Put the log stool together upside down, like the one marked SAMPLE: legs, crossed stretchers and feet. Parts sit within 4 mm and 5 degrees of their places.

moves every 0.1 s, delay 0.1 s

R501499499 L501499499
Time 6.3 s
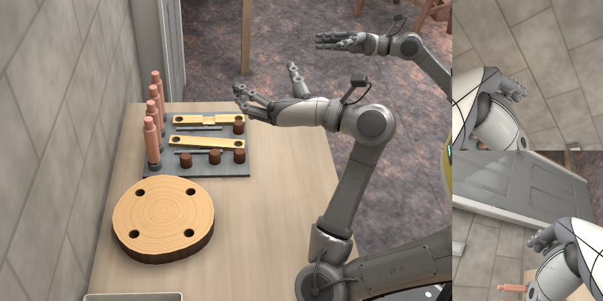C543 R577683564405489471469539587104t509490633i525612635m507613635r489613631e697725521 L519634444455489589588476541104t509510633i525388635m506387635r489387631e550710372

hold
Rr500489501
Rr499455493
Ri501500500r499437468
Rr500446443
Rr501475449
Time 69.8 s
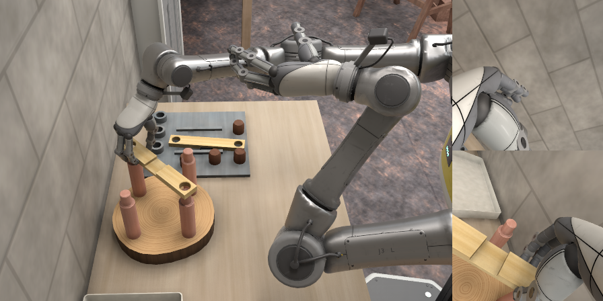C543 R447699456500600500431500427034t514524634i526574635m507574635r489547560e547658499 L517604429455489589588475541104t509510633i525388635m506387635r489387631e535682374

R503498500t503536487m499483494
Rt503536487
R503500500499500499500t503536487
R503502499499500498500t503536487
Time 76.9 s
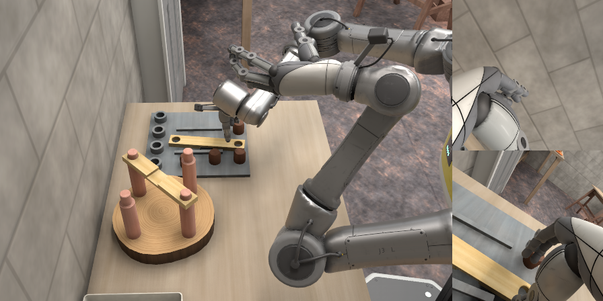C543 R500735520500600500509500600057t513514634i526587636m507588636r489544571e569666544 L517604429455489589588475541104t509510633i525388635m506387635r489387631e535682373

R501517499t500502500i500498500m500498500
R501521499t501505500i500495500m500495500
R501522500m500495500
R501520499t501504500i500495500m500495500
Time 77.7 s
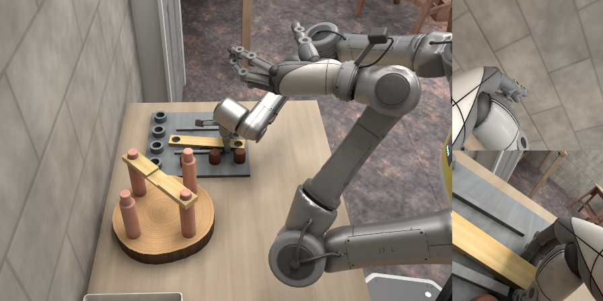C543 R500748519500600500509500600040t514522634i526578636m507578636r489544571e569674542 L517604429455489589588475541104t509510633i525388635m506387635r489387631e535682373

Rt501504500i500494500m500494500
Rt500506499i499496499m500497499
Rt502520495i499491497m499492496r500500498
Rt503533490i498485495m499486494r500500497
Rt504536488i498482495m499483493r500500497
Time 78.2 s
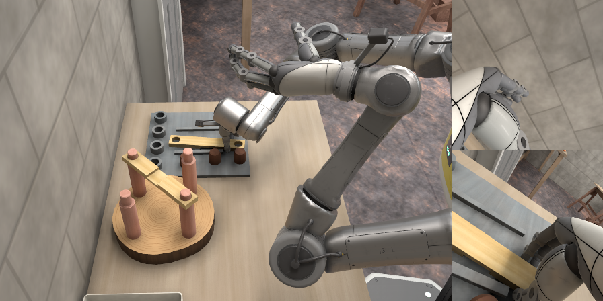C543 R500748519500600500509500600034t514524634i526575635m507575635r489544569e569674542 L517604429455489589588475541104t509510633i525388635m506387635r489387631e535682373

Rt503536488i498481494m499482493r500500497
Rt503535488r500500497
R501497499t503535488r500500497
R501488499500499500500t503536488r500500497e497492500
R499476497500497500500t503536488i497481495r500501497e497485502
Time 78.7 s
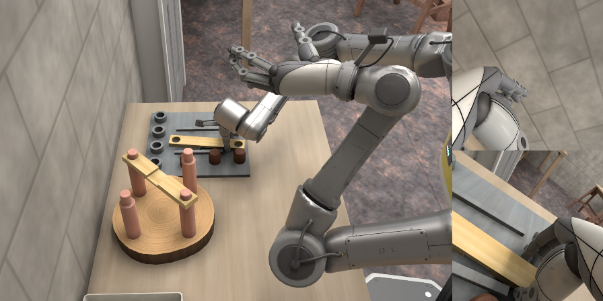C543 R500748519500600500509500600034t514524634i526574635m506574635r489544566e569674542 L517604429455489589588475541104t509510633i525388635m506387635r489387631e535682373

R495463491500494500500t503536488r500501497e495480501
R492454484500490500500t503536488r500501497e492476498
R489450479500487500500t503536487r500501498e490467496
R487450476500486500500t503536488m500483494e486461491
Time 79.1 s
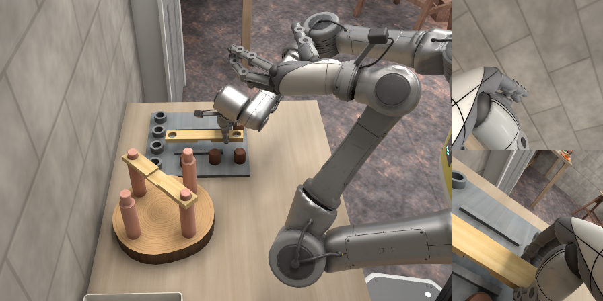C543 R498734516500600500500500600034t514524634i525574636m506574635r489545562e568665543 L517604429455489589588475541104t509510633i525388635m506387635r489387631e535682373

R486451474500485500500t503536488r500501499e488458490
R485452473500484500500t503536488e489458488
R485453471500483500500t503536487e490467486
R485455468500483500500t503536487e490475484
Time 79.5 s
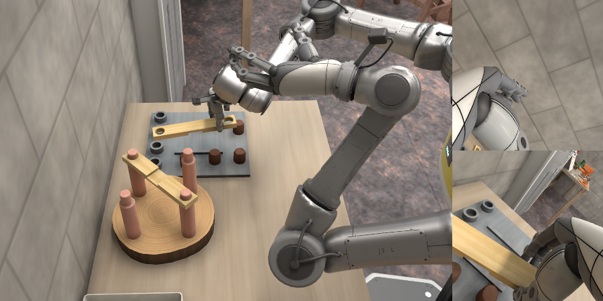C543 R492713505500600500477500597034t514524634i525574636m507574635r489546560e563647539 L517604429455489589588475541104t509510633i525388635m506387635r489387631e534682374

R484460465500483500500t503536487
R483465462500484500500t502536487
R480473457499484501500t502536488
R478483453499484501500t502535488i498481494e484494469
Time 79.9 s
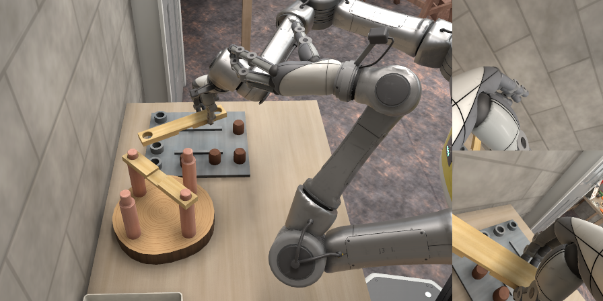C543 R484695490501600500453500588034t514524634i525574636m507574635r489546560e559637531 L517604429455489589588475541104t509510633i525388635m506387635r489387631e535682374

R478495451500485501500t502536488e482498463
R478503451500486501500t502536487
R479509457500488501500t502536487
R483513465499491501500t502536487
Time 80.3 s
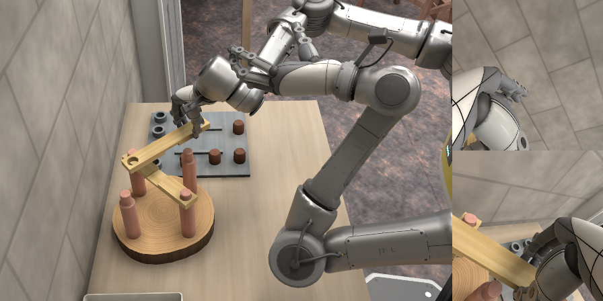C543 R474692469501600500434500575034t514524634i526574636m507574635r489546560e552636516 L517604429455489589588475541104t509510633i525388635m506387635r489387631e535682374

R490514479499494501500t502536487
R496513492t502536488
R500508499t502536488
Rt502536488
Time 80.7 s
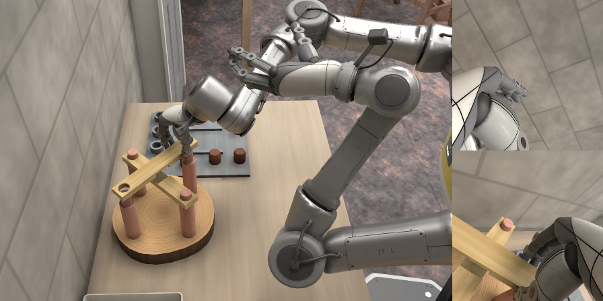C543 R469698458501600500427500568034t514524634i526574636m507574635r489546560e548641508 L517604428455489589588475541104t509510633i525388635m506387635r489387631e535682374

Rt502536487
Rt502536487
Rt502536488
Rt502536488
R502499501t502536488
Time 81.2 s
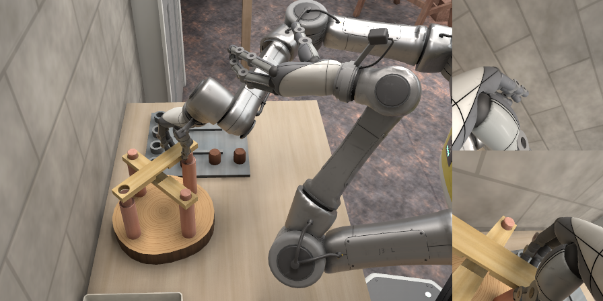C543 R469699458500600500427500568034t514524634i526574636m507574635r489546560e548641508 L517604428455489589588475541104t509510633i525388635m506387635r489387631e535682374

Rt502536488
Rt502536488
Rt502536488
Rt501536488
Rt501536488
R502499501499500501500t501536488
R502500501497500503500t501536487
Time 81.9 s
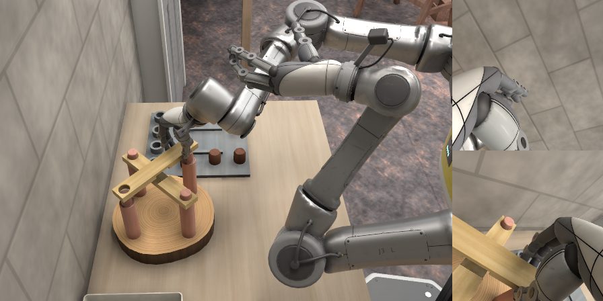C543 R469699459500600500427500568034t514524634i526574636m507574635r489546560e548641508 L517604428455489589588475541104t509510633i525388635m506387635r489387631e535682374

R502501501497501503500t501536487
R502502500t501536488
R501504499t501536488
R501507499t501536488
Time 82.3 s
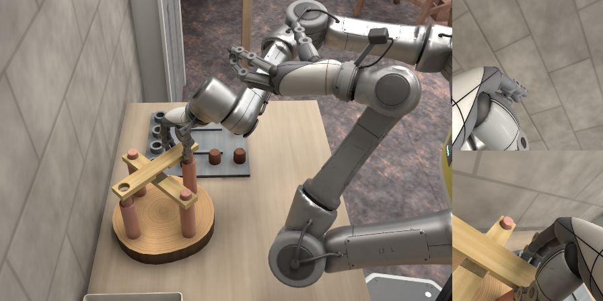C543 R469700459497600497428500569034t514524634i526574636m507574635r489546560e549642510 L517604429455489589588475541104t509510633i525388635m506387635r489387631e535682374

R501509500t501536487e499503497
R501511500t501536487
R501512500t501536487
R501512500t501536487
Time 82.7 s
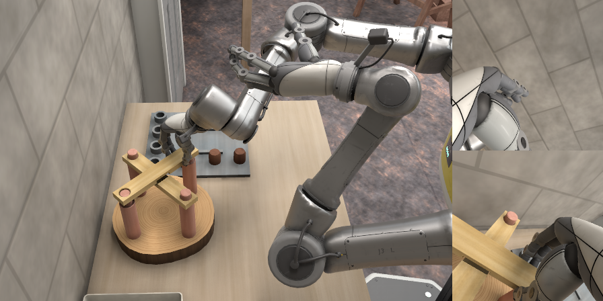C543 R469705459497600497428500569034t514524634i526574636m507574635r489546560e549644510 L517604429455489589588475541104t509510633i525388635m506387635r489387631e534682374

R501510500t501536487
R502506500t501536487
R502502501t501536488m499483494
R501500501t501536488
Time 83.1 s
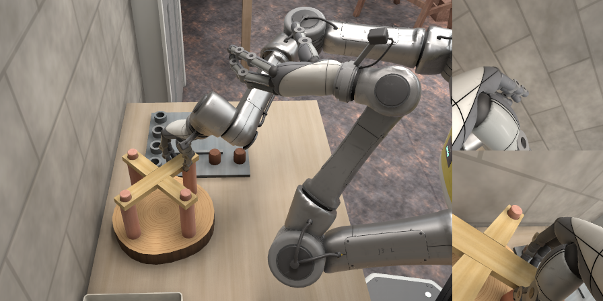C543 R469709459497600497428500569034t514524634i526574636m507574635r489546560e549647510 L517604429455489589588475541104t509510633i525388635m506387635r489387631e534682374

Rt501536487
Rt501536487
Rt501536487
Rt500519496i499490498m500491498
R501499500t500501500i500500501m500499500
Rt500499500i500501500m500501500
R501499500
R502493500t500500499i500501499m500501499
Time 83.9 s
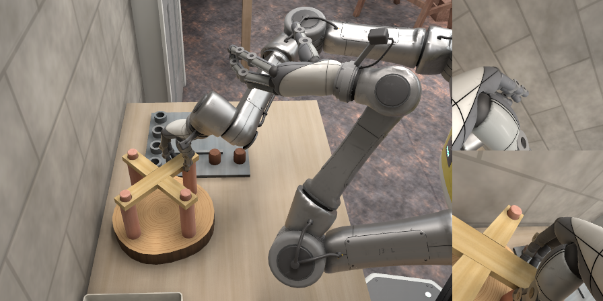C543 R469709459497600497428500569037t514522634i526575636m507575636r489546560e549647510 L517604429455489589588475541104t509510633i525388635m506387635r489387631e534682374

R502484500i500501500m500501500
R504479503499500501500t499497500i500505500m500505500r500500501
R509479507498501502500t499494500i500508500m500508500r500498505
R518481516497502504500i500508500m500508500r500499506
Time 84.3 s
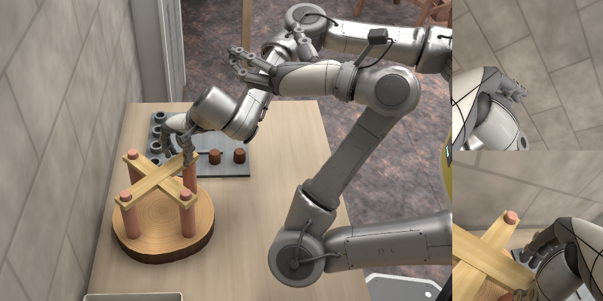C543 R469703459497600496428500569040t514521633i526577636m507578635r489546560e549644511 L517604428455489589588475541104t509510633i525388635m506387635r489387631e534682374

R531485527495504507500r500499506e518493543
R540494534493506509500t500499501r500499506
R544506536492507509500r500499505
R543519534492507510500t500501500
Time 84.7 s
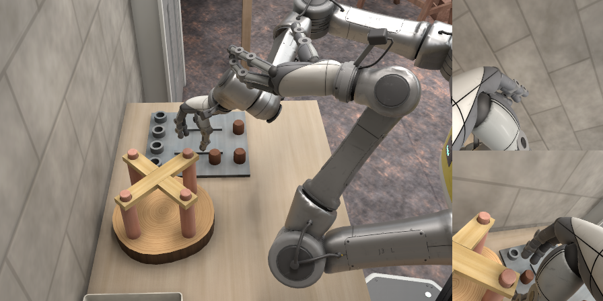C543 R480697469486598490432498573053t513515634i526585636m507585635r489544568e557641529 L517604428455489589588475541104t509510633i525388635m506387635r489387631e535682373

R540528532492507511500
R537534531492507511500e535529539
R535537531491507511500e537530535
R533538531491507511500e539531532
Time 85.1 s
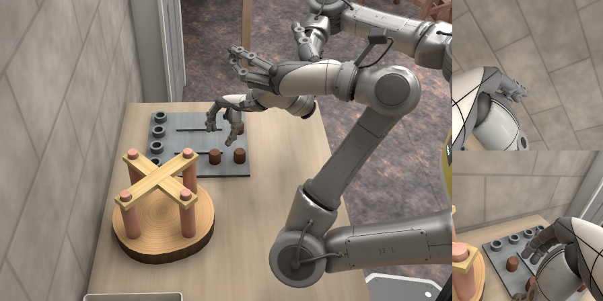C543 R498710485466592479442497581052t513517634i526585636m507585635r489544571e576655553 L517604429455489589588475541104t509510633i525388635m506387635r489387631e535682373

R531538532492507511500e542535529
R529538533492507510500e547542525
R527538533493506509500e553549521
R521534528494505508500e550547514
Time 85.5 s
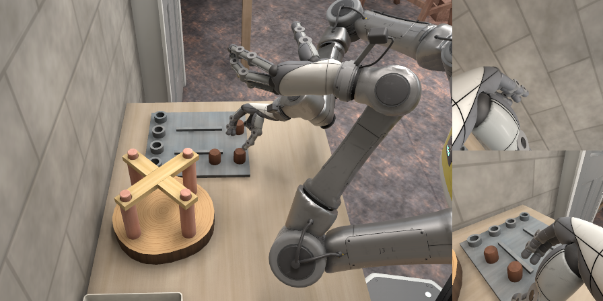C543 R509724498451583473450498587052t513516634i526585636m507585635r489544571e591667563 L517604429455489589588475541104t509510633i525388635m506387635r489387631e535682373

R514526521496504506500e539536507
R508517512498503504500e523523502
R504507504e509511500
R501501500
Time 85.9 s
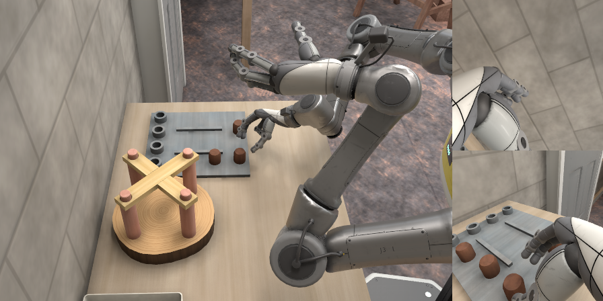C543 R516736508442576471455500589052t513516634i526585636m507585635r489544571e608683567 L517604429455489589588476541104t509510633i525388635m506387635r489387631e535683373

hold
hold
hold
hold
R500498498
